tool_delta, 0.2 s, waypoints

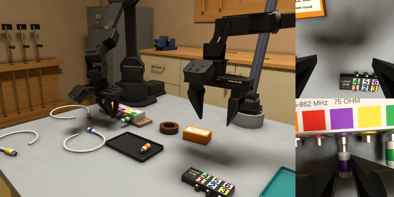R -119 284 741, 17 97 17, 72 0 -70, 13. L 155 207 518, -1 100 -2, 76 -1 -65, 66. Camera 315, 0 29 96, 100 0 0

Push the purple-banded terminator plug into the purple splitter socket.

R501500500500500500490 L500500500500500500500
